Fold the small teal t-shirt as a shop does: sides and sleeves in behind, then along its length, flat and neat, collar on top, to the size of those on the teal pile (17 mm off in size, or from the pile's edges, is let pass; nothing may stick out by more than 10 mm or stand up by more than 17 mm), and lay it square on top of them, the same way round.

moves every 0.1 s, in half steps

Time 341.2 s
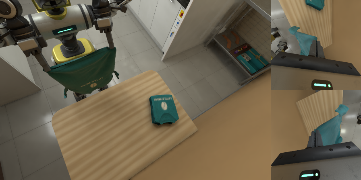C564 R433618322526586456456551574003e358592314 L494618357525586456503454411003e528582433

hold
B500500500
hold
hold
hold
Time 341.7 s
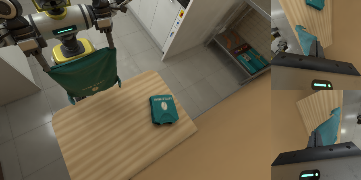C564 R433618321526586457456550574003e358592314 L494618357525586456503454411003e528582433

hold
hold
hold
hold
hold
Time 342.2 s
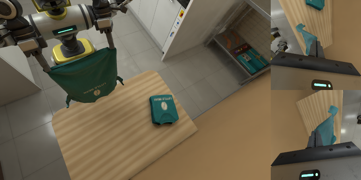C564 R433618321525586457456550574003e358592314 L494618356525586456503454411003e528582433

hold
hold
hold
hold
hold
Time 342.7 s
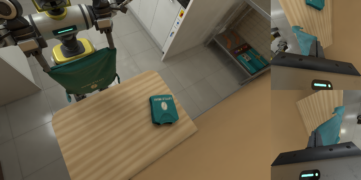C564 R433618321525586457456550574003e358592314 L494618356525586456503454411003e528582433

hold
hold
hold
hold
hold
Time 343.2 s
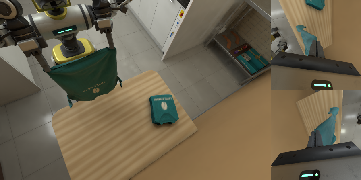C564 R433618321525586457456550574003e358592314 L494618356525586456503454411003e528582433

hold
hold
hold
hold
hold
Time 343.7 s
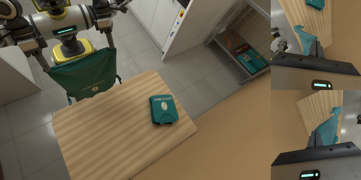C564 R433618321525586457456550574003e358592314 L494618356525586456503454411003e528582433

hold
hold
hold
hold
hold
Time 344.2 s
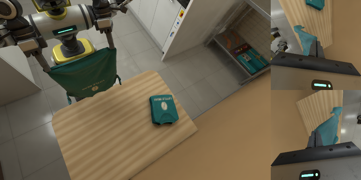C564 R433618321525586457456550574003e358592314 L494618356525586456503454411003e528582433

hold
hold
hold
hold
hold
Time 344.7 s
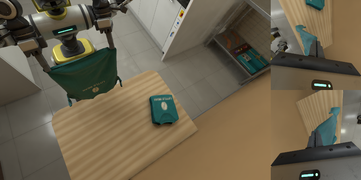C564 R433618321525586457456550574003e358592314 L494618356525586456503454411003e528582433

hold
hold
hold
hold
hold
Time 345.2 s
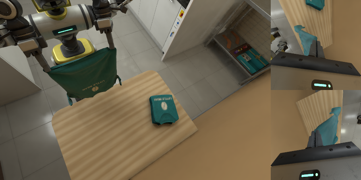C564 R433618321525586457456550574003e358592314 L494618356525586456503454411003e528582433

hold
hold
hold
hold
hold
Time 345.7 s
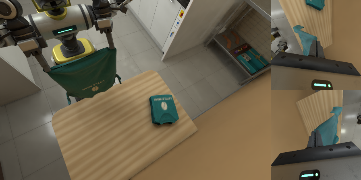C564 R433618321525586457456550574003e358592314 L494618356525586456503454411003e528582433

hold
hold
hold
hold
hold
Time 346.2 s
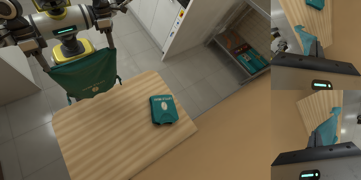C564 R433618321525586457456550574003e358592314 L494618356525586456503454411003e528582433

hold
hold
hold
hold
hold
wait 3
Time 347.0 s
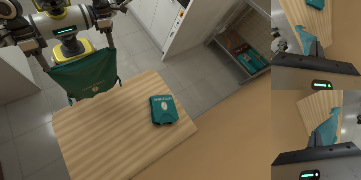C564 R433618321525586457456550574003e358592314 L494618356525586456503454411003e528582433

hold
hold
hold
hold
hold
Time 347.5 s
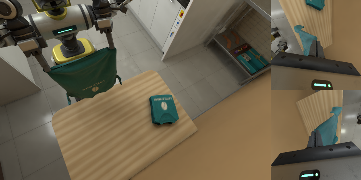C564 R433618321525586457456550574003e358592314 L494618356525586456503454411003e528582433

hold
hold
hold
R490508512 L492508512
R483518523 L485518522502500500500
R483520523 L483522525e506506502
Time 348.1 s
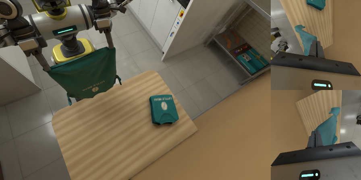C564 R431620323525586457456550574003e356592314 L492620359525587457503455411003e528583434

R485520518502500500500 L487522520e512514496
R488522514 L490522516500500500500e510512496
R490524510 L492522512
R492524508 L494524508
R496524504 L496524504
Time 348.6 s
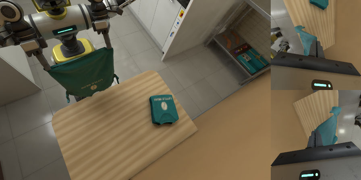C564 R428627327525587457456550575003e354594313 L490627363525587457503455411003e530585433

R500524498 L500524498
R504524494 L504526494500498500500
R506526490 L508526490498496502500
R510528486 L510526486498496502500
R511528482 L511528482498496502500
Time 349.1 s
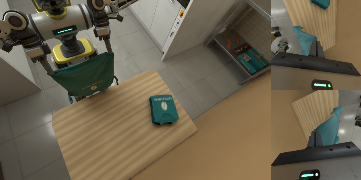C564 R430634325525587457456550575003e355597311 L491634361525587457506454411003e532587431

R511528480 L511528480498494502500
R511530478 L513530478500496502500
R515532474502500502500 L515532474500496502500
R519534467504500502500 L519534467502496504500
R521534463504500504500 L523536463504498506500
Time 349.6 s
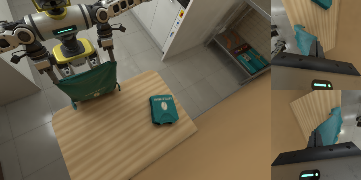C564 R434643318524588459455548576003e356603308 L495643354524588459511455411003e534590426

R523536461506500504500e510518492 L525536461506498506500e503512476
R525538461508500504500 L525536461506496506500
R523538459506500504500 L523536461506496504500
R523538459506500504500 L523538461506498504500
R523536463506500504500 L523538461504498504500
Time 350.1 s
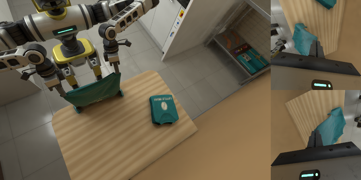C564 R440653307521591465454541579003e360609305 L501653343521591465515462409003e535594418

R521538465506500504500 L521538463504498506500
R521538465506500502500 L521536465504498506500
R521538463506500502500 L521538465504496504500
R521538463506500504500 L521538463506498504500
R521538465506500504500 L521538465506498504500
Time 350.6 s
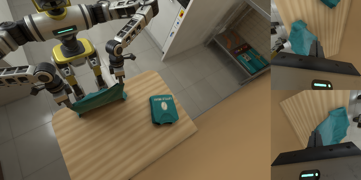C564 R446664297517594471452534581003e365615303 L507664333517594471519468407003e536600409

R521538465506500504500 L521538465506498504500e495514468
R519538465504500504500 L521538465504498504500e495514470
R519538465504500502500 L521538465504498504500
R521540465506500504500 L521540465506498504500
R521540465508500504500 L521540465506498504500
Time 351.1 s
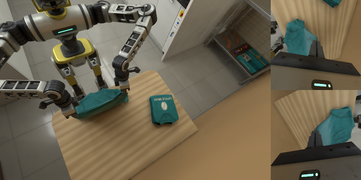C564 R452675287513596476451527583003e372620301 L513675323514596477522474406003e534605400

R519538467506500504500 L519538467506498504500
R511524480 L511522480
hold
hold
hold
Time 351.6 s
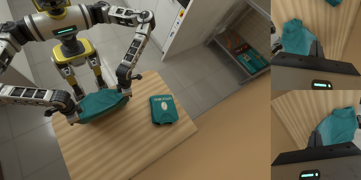C564 R454680283512597479451524584003e376623301 L516680319513597479523477406003e533608395

hold
hold
hold
hold
R500502500 L500504500
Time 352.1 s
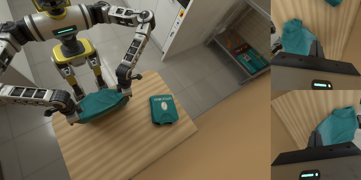C564 R454680283512597479451524584003e376623301 L516680319513597479523477406003e533608395

R500514500e500508500 L500516500e500512500
R500530500e500524500 L500530500e500528500
R500542500e500536500 L500542500e500538500
R500548500e500542500 L500548500e500542500
R500546500e500544500 L500546500e500544500
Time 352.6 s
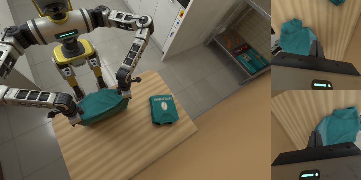C564 R454687283512597479451524584003e376630301 L516687319513597479523477406003e533616395

R500544500e498544500 L500542500e500544500
R500542500e498544500 L500542500e500542500
R500540500e498540500 L500540500500498502500e500540500
R500538500e500538500 L500538500e500540500
R500538500e500540500 L502538500500500500500e500540500
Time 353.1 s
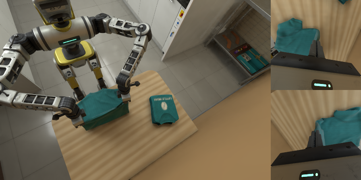C564 R454701283512597479451524584003e376642301 L516701319512597479524477406003e533628395

R500538500e500540500 L500538500e500540500
R500532500e498536500 L500532500e500536502
R500520500e498526500 L500520500e498526502
hold
hold
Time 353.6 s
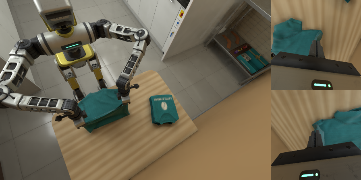C564 R454707283512597479451524584003e376650301 L516707319512597479523477406003e533636395

hold
hold
hold
hold
hold
B503500500
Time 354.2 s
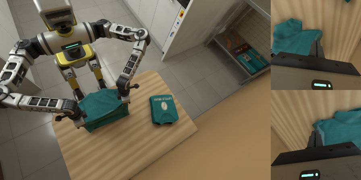C564 R454707283512597479451524584003e376650301 L516707318512597479523477406003e533636395

B513500500
B527500500
B541500500
B551500500
B556500500
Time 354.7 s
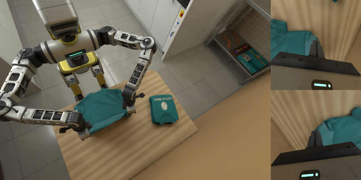C564 R463707268512597479451524584003e384650287 L524707304512597479523477406003e541636381

B556500499
B552500499
B543500500
B531500500
B517500500
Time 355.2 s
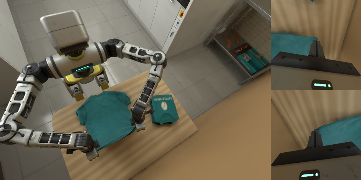C564 R476708244512597479451524584003e397650264 L537708280512597479523477406003e554636358

hold
hold
hold
hold
hold
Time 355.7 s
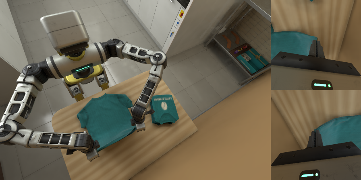C564 R476707244512597479451524584003e398650263 L537707280512597479523477406003e555636357

hold
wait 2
R504514492504500502500 L506514488504498502500
R506526484508502504500 L511526478508498504500
R507532480510502504500 L513532474508498506500
R507530482508502504500 L511530476506498506500
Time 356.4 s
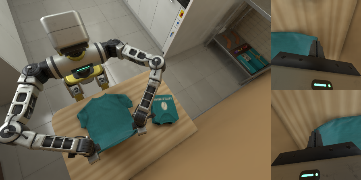C564 R477711242510598483451520585003e401652263 L539711277510598483525481405003e553639352

R506530484506502504500 L511530480506498506500
R506530484506502504500 L511530480508498504500
R506530484508502504500 L509530480508498504500
R504530486508502504500 L509530482506498504500
R504530488506502504500 L510530484506496504500
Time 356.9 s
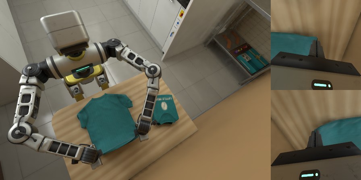C564 R479720237506599491452511587003e407657263 L542720271506599491528490404003e549647344

R504528488506502504500 L508528486506496504500
R504528488506502504500 L508528486506498504500
R504530488506502504500 L506530488506498504500
R504530488504502504500 L506530488504498504500
R504530490504500504500 L508528490504498502500
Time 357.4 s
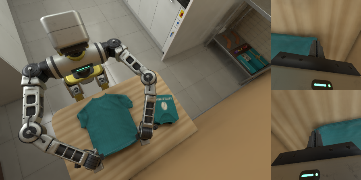C564 R480729234502600497454504589003e414662265 L544729267502600497530496405003e544654338

R504528492504500504500 L506528490506498502500
R502526494504500502500 L504528492506498502500
R502516494 L504516496502498502500
hold
L500500500
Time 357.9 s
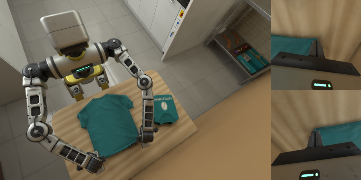C564 R480734232500600500454500589003e418666266 L545734265500600500532500405003e540659335

hold
hold
hold
R502500496502500500510 L502500496500500500510
R504500492502500502521 L504500492500500500521
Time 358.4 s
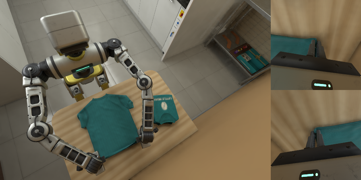C564 R481734231500600500454500589022e418666266 L545734264500600500532500405022e540660334

R504500492 L504500490
R506500492500500500506 L504500490500500500506
R506500490 L506500492
R506500492 L504500492
R506500490 L506500490
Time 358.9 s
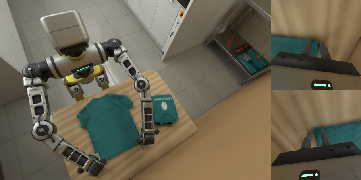C564 R482734229500600501454499589030e422666268 L547734262500600500532500405030e537661332

R506500488 L506500486
R508498486 L506498486
R508492486 L506492488
R506480492 L504480490
R502472494 L502474494
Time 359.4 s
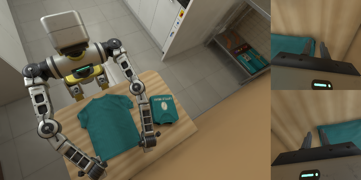C564 R484732226500600501454499589030e427666270 L548732259500600500532500405030e530664328

R500480498 L502480498
hold
hold
hold
R500480502498490500500 L500480504500502500500
R498462504498480498500 L498462508502504500500
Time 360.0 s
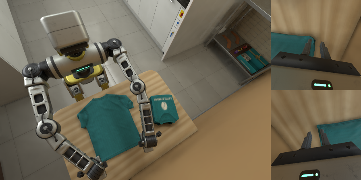C564 R484728226500600500451500587030e426664269 L548728259500600500531500405030e532661328

R494460508498476498500 L496460512500504500500
R490470514500476500500 L492468516500504500500
R487474520500474500500 L493474524500506500500
R483476525500472500500 L491476528500506502500
R481478529500470500500 L489478532500506502500
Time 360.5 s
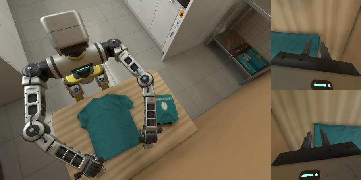C564 R481719230501600499431502572030e417658265 L546719264500600500527500404030e541652335

R479482533502470500500 L487480538502506500500
R475484535502470502500 L485482542502504500500
R473484539500470502500 L483484546500506500500
R473486543500468500500 L483486550500506500500
R471486545502466500503 L483486552500506500503e527472543
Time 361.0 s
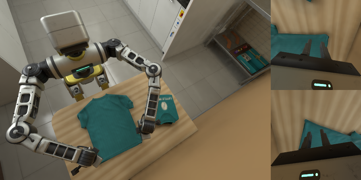C564 R474714241501600499413501549030e405655263 L542714276500600500521500402030e551645347

R469488545502466500500 L482488555502506502500
R467488547500466500500 L480490557502506502500
R467490549500466500500 L480492559500506500500
R467492551502466502500 L480492559500506500500
R465494553502466502500 L480492561502508500500
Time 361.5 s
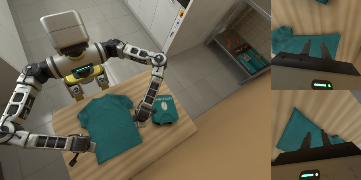C564 R465711254501600499402501518033e393654263 L536711292500600499515499401033e557639359

R465494553500466500500e462492503 L480494563502508500500
R465494551500464500500e464488505 L478494563500506500500
R465496551502464500500 L478496561500506500500
R465498553502466502500 L480498561502506502500e511494542
R465496551500466502500 L480498559502506502500
